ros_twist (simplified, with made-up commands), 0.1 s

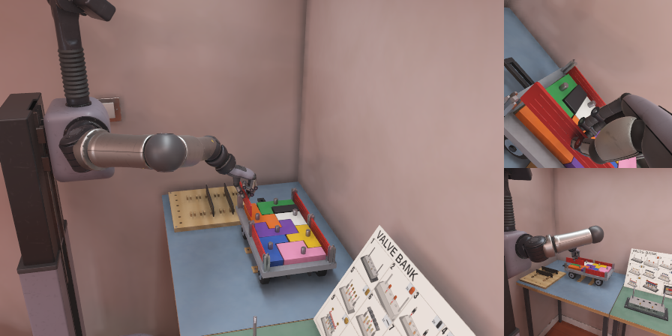R 504 -97 164, 8 0 -100, 100 1 8, 0, tips 13 32 104, 20 44 106, 5 44 105, -8 36 47. Base. Camera 232 -1395 873, 20 88 -42, 98 -22 1

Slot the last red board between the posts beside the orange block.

twist: {linear: {x: 0.005, y: -0.008, z: -0.011}, angular: {x: 0.00, y: 0.00, z: 0.00}}
gripper: {position: 0.000}
thumb: {thumb_x: 0.000, thumb_y: 0.000, thumb_z: 0.000}
index: {index_x: 0.000, index_y: 0.000, index_z: 0.000}
middle: {middle_x: 0.000, middle_y: 0.000, middle_z: 0.000}
ring: {ring_x: 0.000, ring_y: 0.000, ring_z: 0.000}
cmd_vel: {linear: {x: 0.000, y: 0.000}, angular: {z: 0.00}}
